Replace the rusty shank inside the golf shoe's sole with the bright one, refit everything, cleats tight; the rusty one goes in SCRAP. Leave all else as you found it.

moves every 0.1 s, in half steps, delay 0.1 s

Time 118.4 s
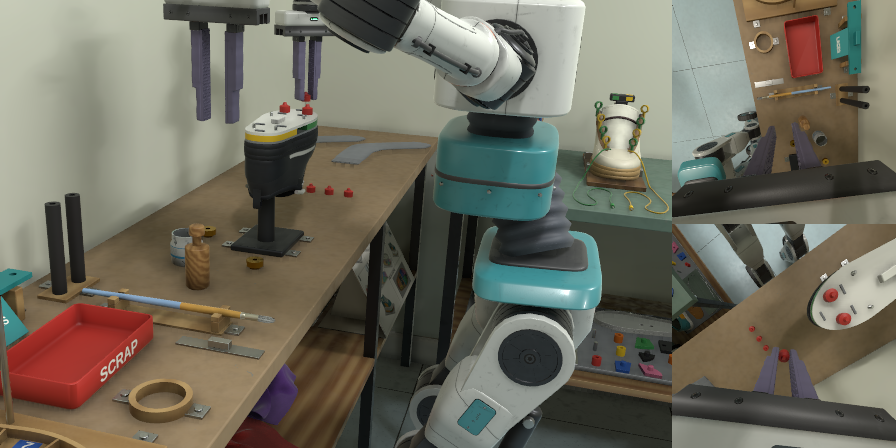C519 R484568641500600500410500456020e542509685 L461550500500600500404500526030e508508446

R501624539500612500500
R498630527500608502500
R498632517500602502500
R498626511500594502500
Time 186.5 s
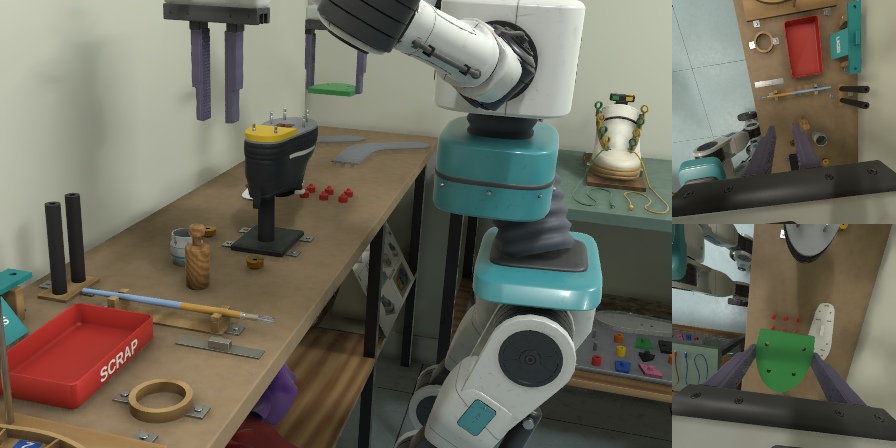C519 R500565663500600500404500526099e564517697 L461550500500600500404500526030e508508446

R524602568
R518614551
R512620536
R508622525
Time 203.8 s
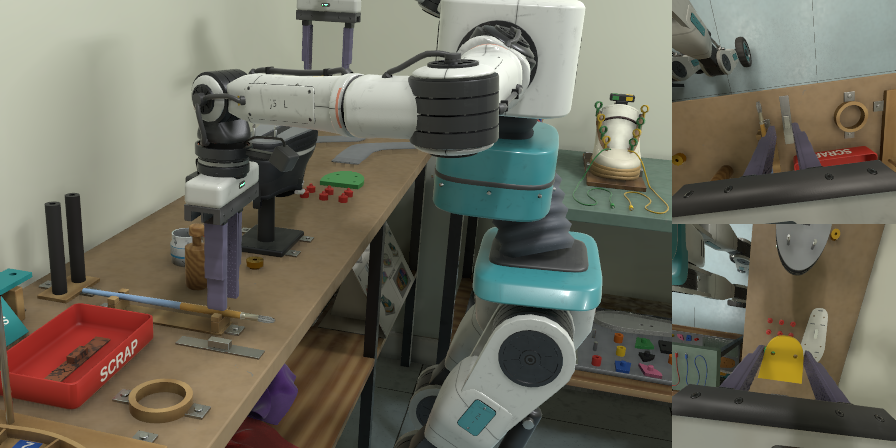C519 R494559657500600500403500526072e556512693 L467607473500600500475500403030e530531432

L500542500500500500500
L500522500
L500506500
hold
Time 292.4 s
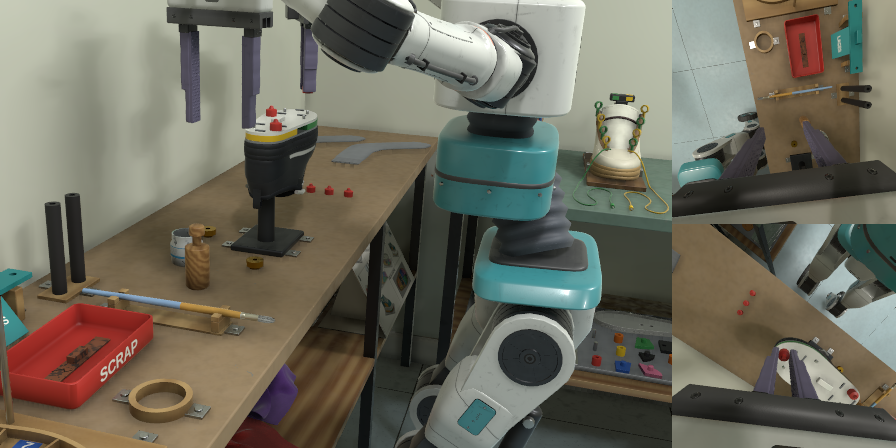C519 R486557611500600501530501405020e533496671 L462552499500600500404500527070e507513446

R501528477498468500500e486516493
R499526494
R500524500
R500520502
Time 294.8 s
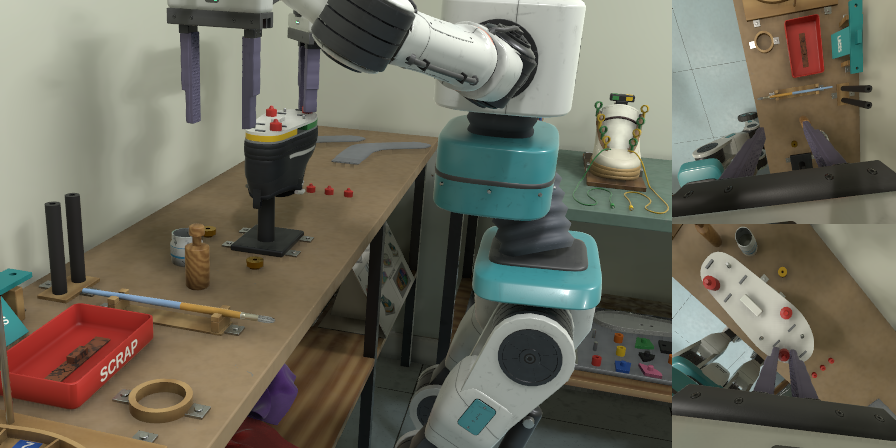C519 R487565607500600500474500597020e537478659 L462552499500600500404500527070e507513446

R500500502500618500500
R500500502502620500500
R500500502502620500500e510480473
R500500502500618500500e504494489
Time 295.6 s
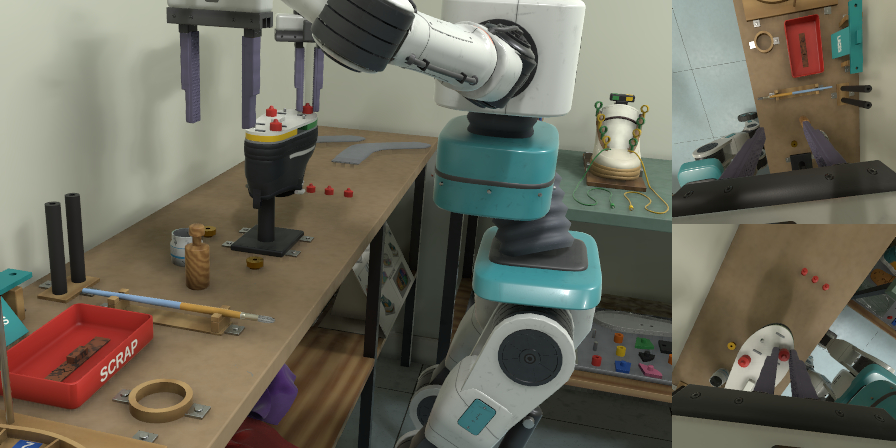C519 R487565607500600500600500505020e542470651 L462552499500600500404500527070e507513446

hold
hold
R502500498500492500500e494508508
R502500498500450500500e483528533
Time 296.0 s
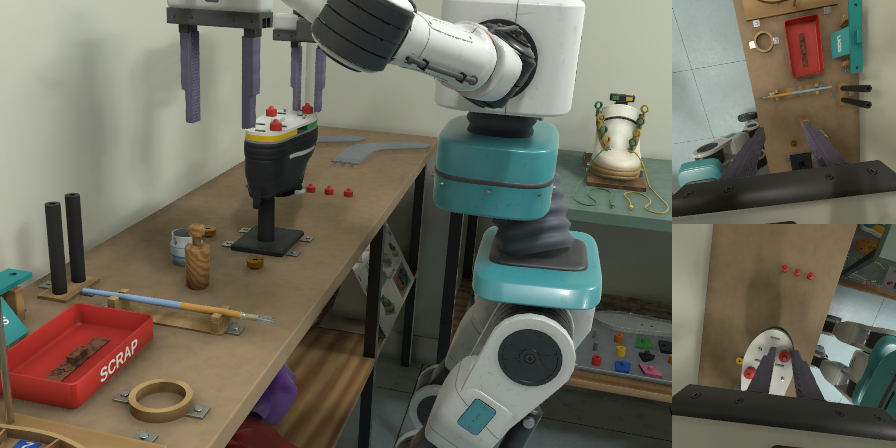C519 R486565607500600500599500485030e542469649 L462552500500600500404500527070e507513446

R500500500500404500500
R498502502500384500500
R500500500500382500500
R500500498500382500500
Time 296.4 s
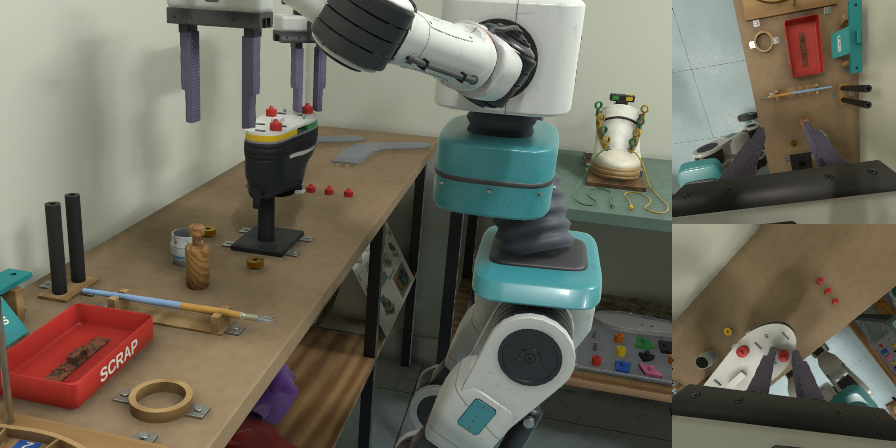C519 R487565607500600500586500552030e538476657 L462552499500600500404500527070e507513446

R500500500500380500500
R500500500500380500500
R500500500500382500500e487528517
R500500500500382500500
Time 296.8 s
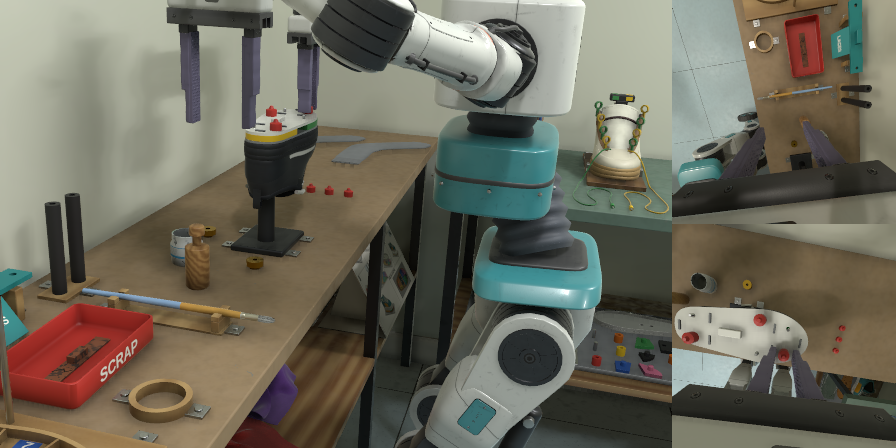C519 R487565607500600500513500599030e535484663 L462552499500600500404500527070e507513446

R500500500500380500500
R500502500500380500500e491528512
R500500500500382500500
R502500498500382500500
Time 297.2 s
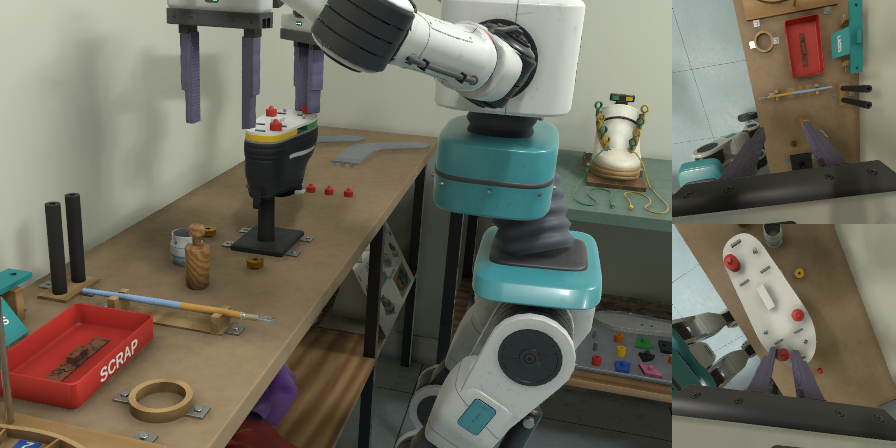C519 R486565607500600500430500572030e532490666 L462552499500600500404500527070e507513446

R500500498500380498500e490524509
R500500500500380498500
R500500500500380500500
R500502500500380500500
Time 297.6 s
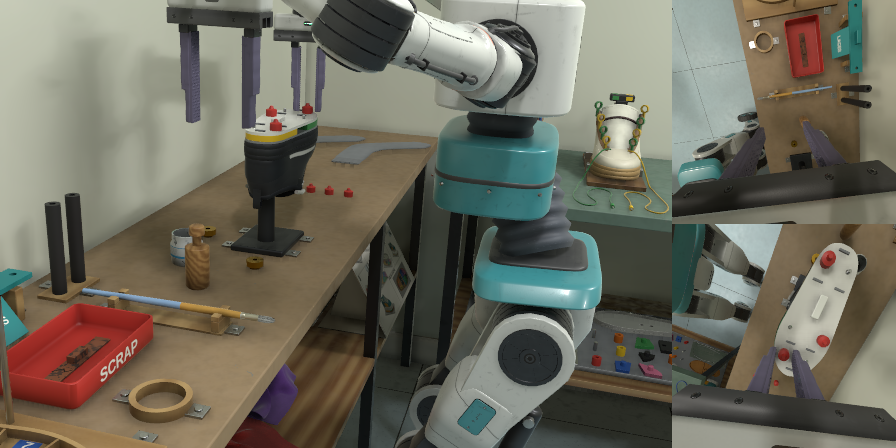C519 R487565607500600500400500490030e530496668 L462552499500600500404500527070e507513446

R500502500500382500500e497512503
R500500500500382500500
R500498500500380500500e495514503
R500500500500380498500
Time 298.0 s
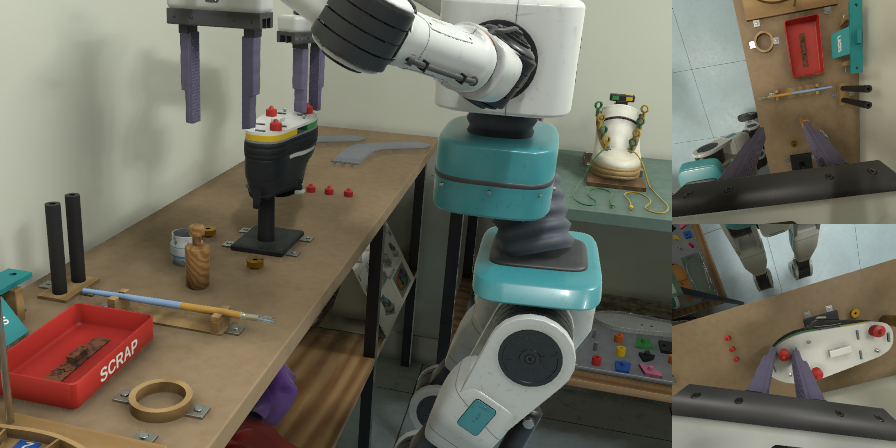C519 R487565607499600500445500416030e529500669 L462552499500600500404500527070e507513446

R500500500500390498471
R500502500500432500500
R500500500500474502500
hold
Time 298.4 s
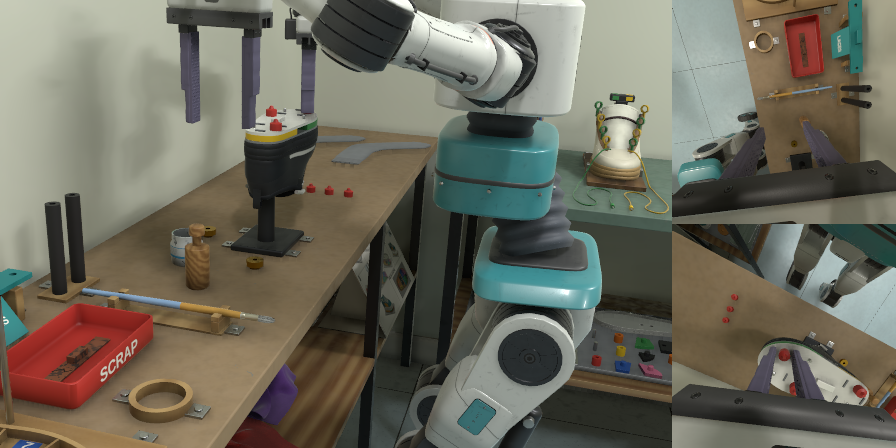C519 R487565607500600500507500400030e527505670 L462552499500600500404500527070e507513446

hold
hold
R500500500500510500500
R500500500500552500500e505484497
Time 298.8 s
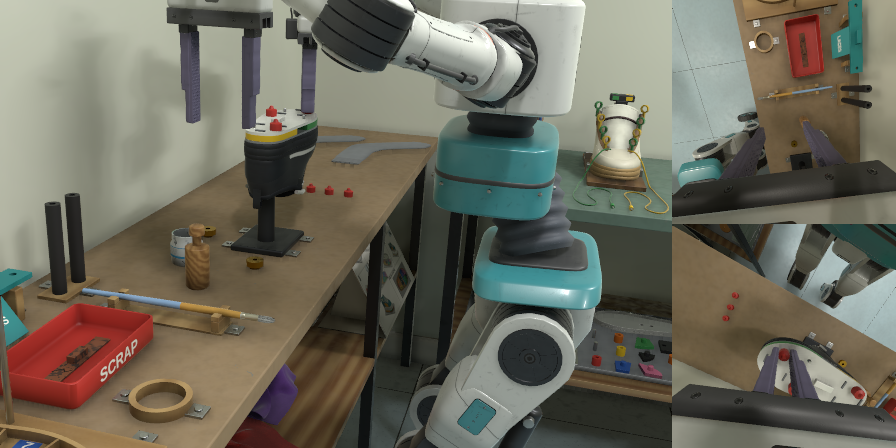C519 R487565607500600500507500400020e527505670 L462552499500600500404500527070e507513446

R500500500500594500500
R500500500500614498500
R500500500500618498500e507476494
R500500500500620500500
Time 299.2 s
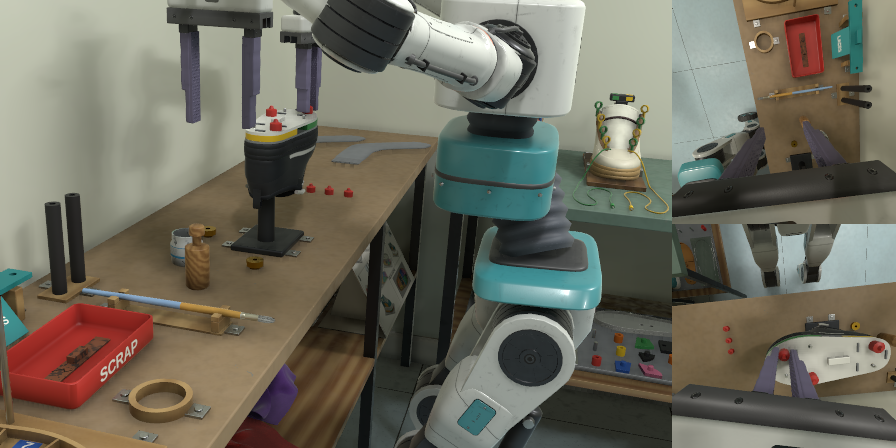C519 R487565607500600500441500419020e528501669 L462552499500600500404500527070e507513446

R500500500502620500500
R500500500502620500500e508474492
R500500500500620500500
R500500500500620500500e510472490
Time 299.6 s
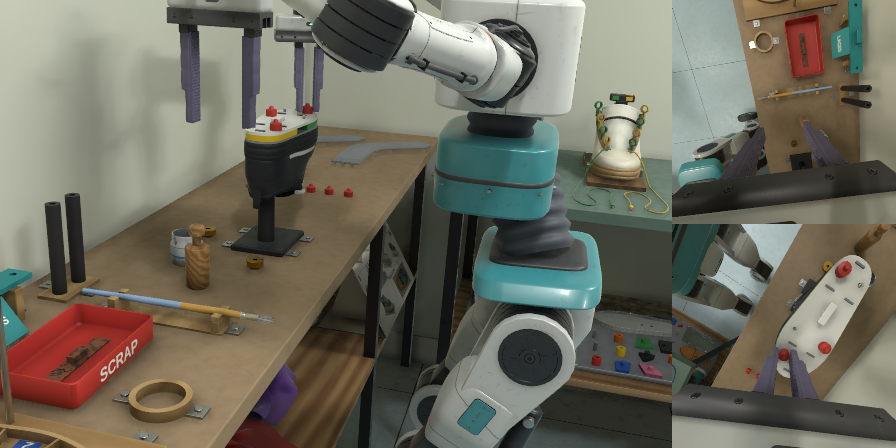C519 R487565607500600500400500496020e530496668 L462552499500600500404500527070e507513446

R500500500500618500500
R500500500500618500500
R500500500500620500500e511470485
R500500500502620500500
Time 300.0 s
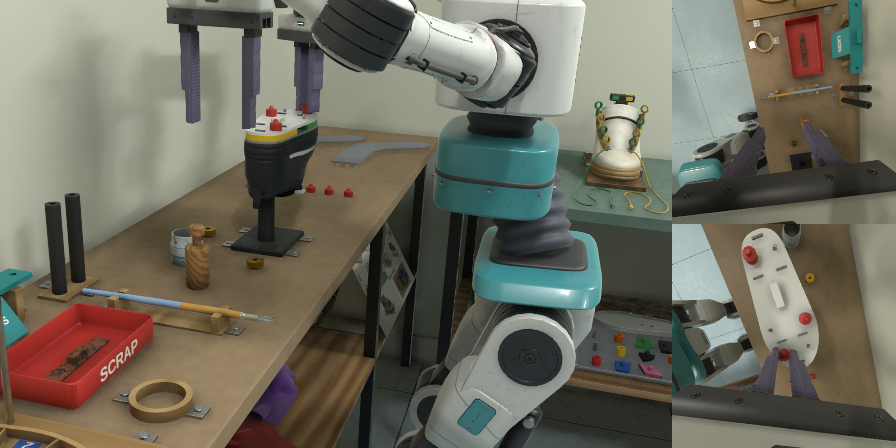C519 R487565607500600500434500575020e532490666 L462552499500600500404500527070e507513446

R500500500500620500500e512466481
R500500500500620500500
R500500500500618500500
R498500502500618500500e515468474
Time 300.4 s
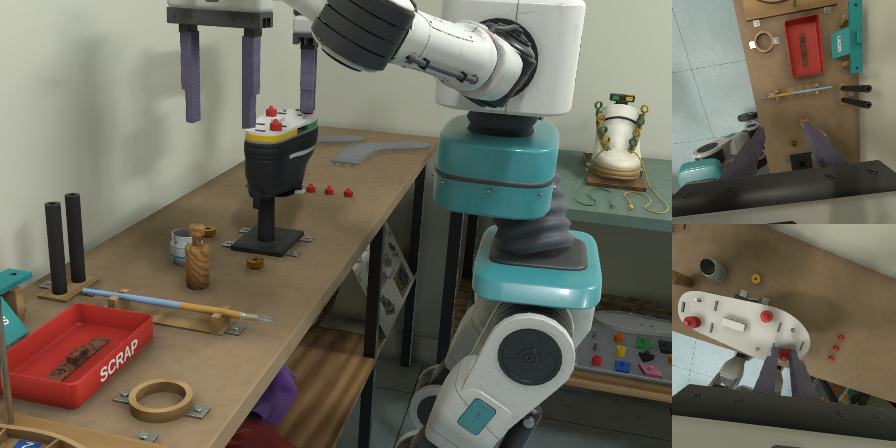C519 R487565607500600500518500598020e535483662 L462552499500600500404500527070e507512446

R498500502500620500500
R498500502502620500500
R498500502502618500500
R498500502502620500500e518464461
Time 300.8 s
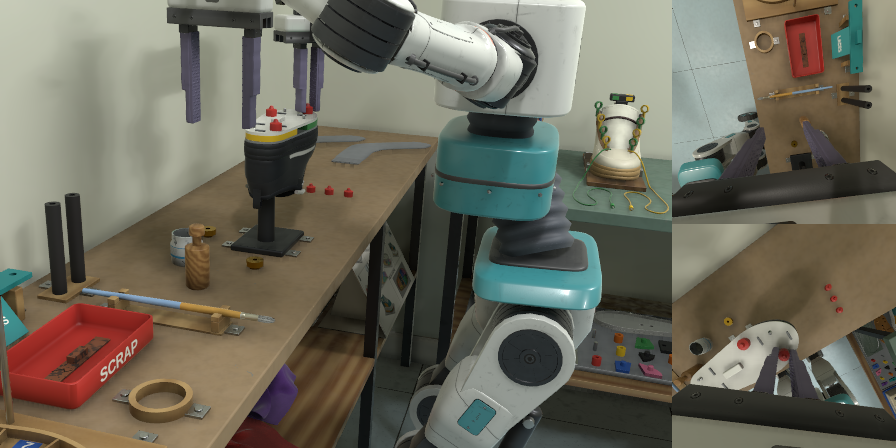C519 R487565607500600499588500547020e538476657 L462552499500600500404500527070e507513446

R498500502502612500500
R498500502502570500500
hold
hold
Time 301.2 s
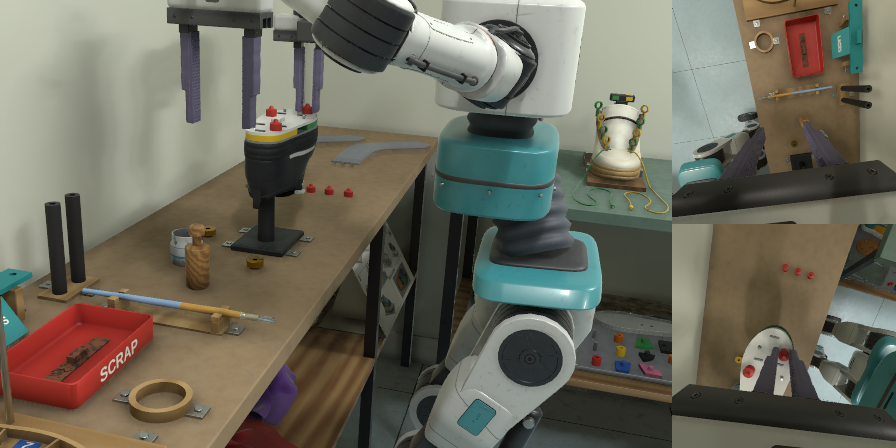C519 R487565607500600500599500484020e542470650 L462552499500600500404500527070e507513446

hold
R500500500500500500500
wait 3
R500500500500498500510
R500500500500500500509
R500500500500500500500
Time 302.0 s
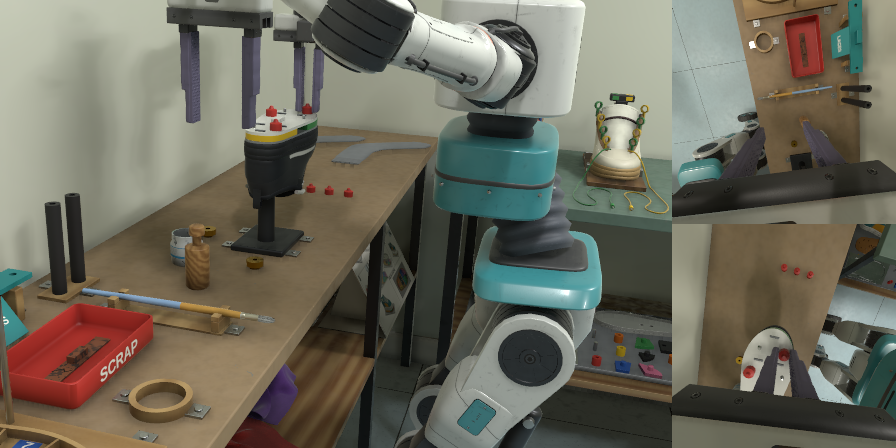C519 R487565607500600500599500484020e542470650 L462552499500600500404500527070e507513446

hold
hold
hold
R500500500500480500500
R500500500502434500500e482534537
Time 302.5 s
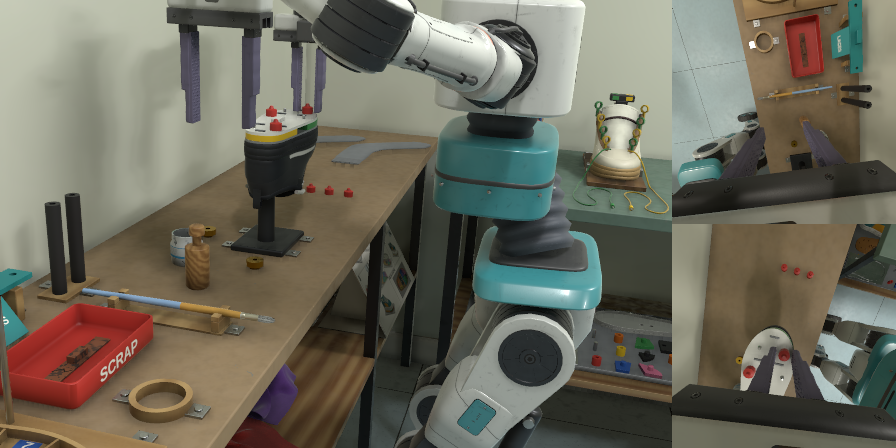C519 R487565607500600500599500484029e542470650 L462552499500600500404500527070e507513446

R498500502502396500500
R498502502500384500500
R500500500500382500500
R502500500500382500500
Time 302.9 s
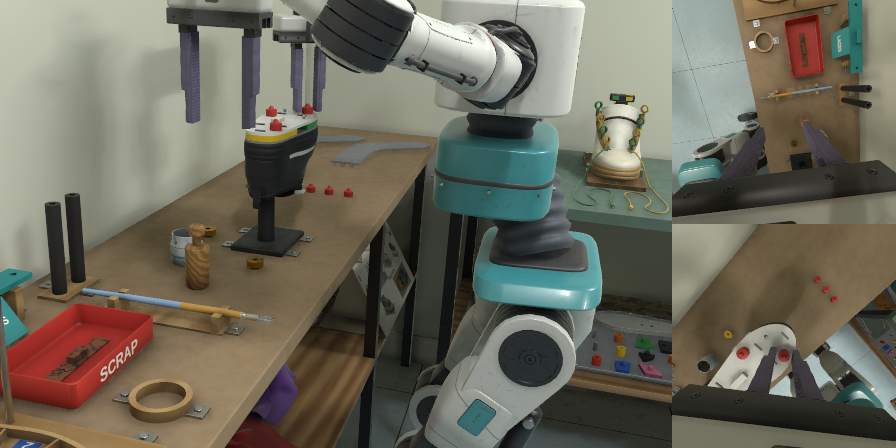C519 R486565607500600500588500548029e538478658 L462552500500600500404500527070e507513446

R500500500500380498500e486530522
R500502500500380498500
R500500498500382500500
R500500500500382500500
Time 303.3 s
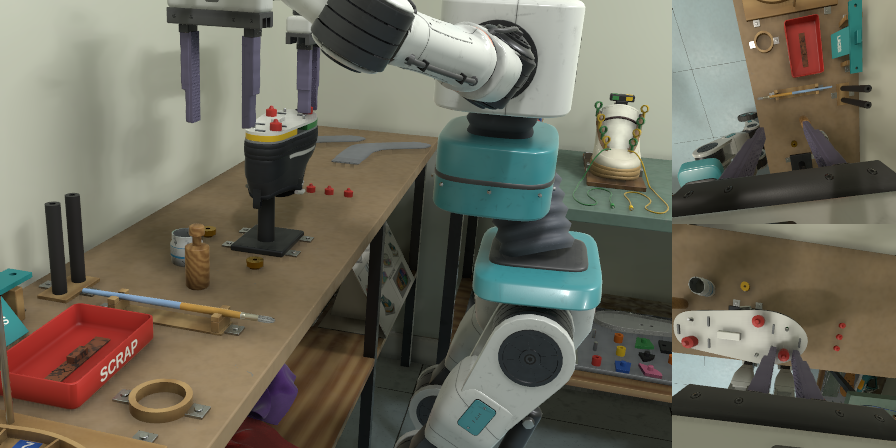C519 R487565607500600500517500599029e534485663 L462552499500600500404500527070e507513446

R500500500500380500500e489526515
R500500500498380500500
R500500500500382500500
R500502500500382500500e490526509
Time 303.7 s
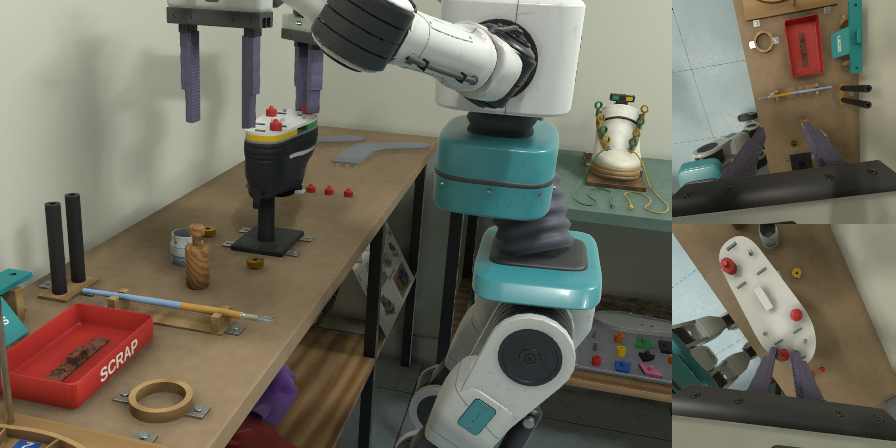C519 R486565607500600500434500575029e532491667 L462552499500600500404500527070e507513446

R500502500500380498500
R500500500500380500500
R500500500500380500500e493522506
R500500500500382500500
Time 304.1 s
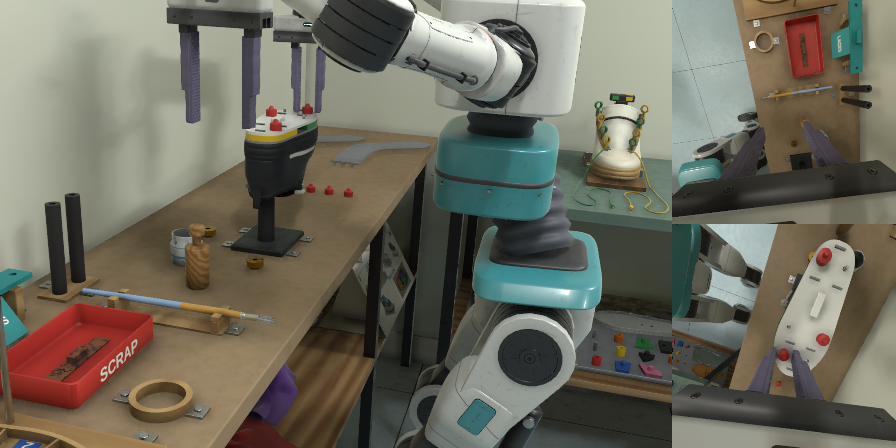C519 R486565607500600500400500495029e530498669 L462552499500600500404500527070e507513446

R500500498500382500500e496510501
R500500500500380500500
R502500500500380500500
R500500500500382500500e492520502
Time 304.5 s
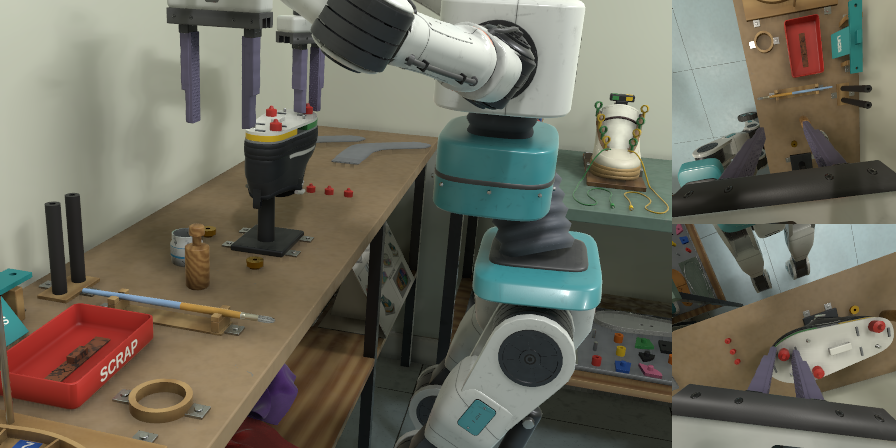C519 R486565607500600500442500419029e528501669 L462552499500600500404500527070e507513446

R500500500502400500471
R500500500502444500500
hold
hold
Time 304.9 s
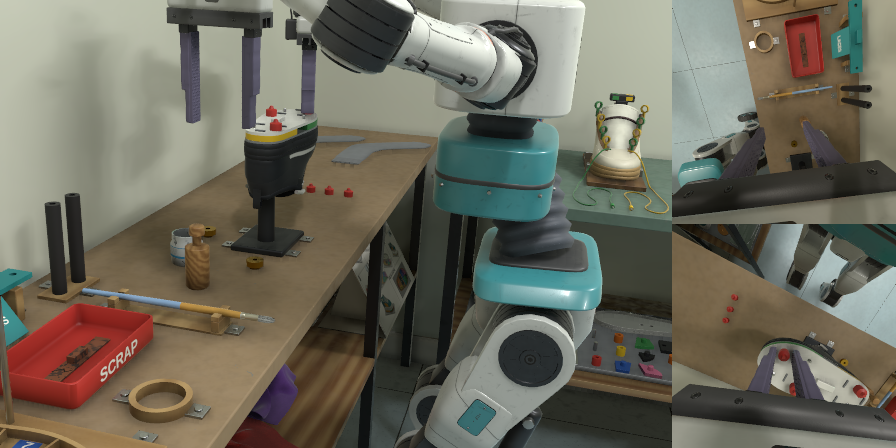C519 R487565607500600500506500400029e527505670 L462552499500600500404500527070e507513446

hold
hold
R500500500500518500500
R500500500500564500500
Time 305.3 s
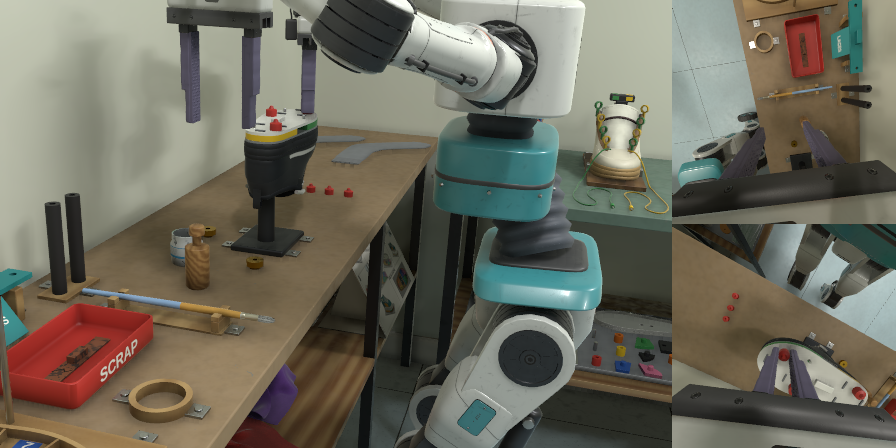C519 R487565607500600500507500400020e527505670 L462552499500600500404500527070e507513446

R500500500500604500500e508478498
R500500500500618500500
R500500500500618500500
R500500500500618500500e509476496
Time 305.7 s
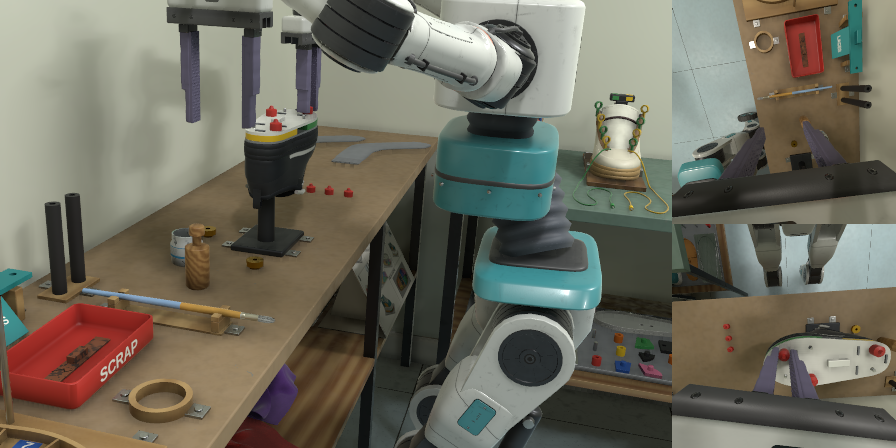C519 R487565607500600500445500417020e528501669 L462552499500600500404500527070e507513446

R500500500500620500500
R500500500500620500500
R500500500500620500500e510472491
R500500500500620500500
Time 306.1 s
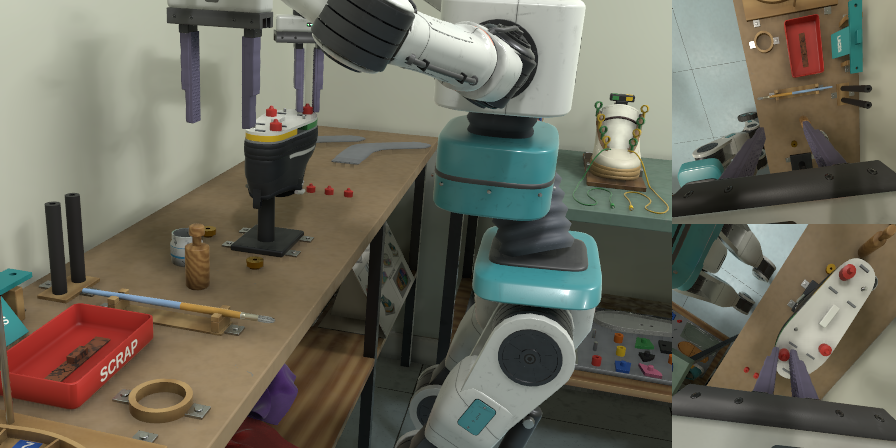C519 R487565607500600500400500491020e530496668 L462552499500600500404500527070e507513446

R500500500502620500500
R500500500502620500500e511470487
R500500500500618500500
R500500500500618500500
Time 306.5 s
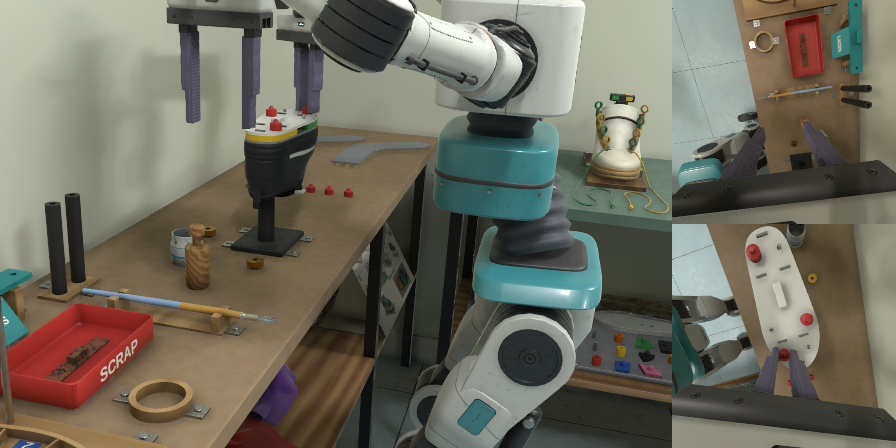C519 R487565607500600500431500573020e532490666 L462552499500600500404500527070e507513446

R500500500500620500500e514466482
R500500500502620500500
R500500502502620500500
R498500502500620500500
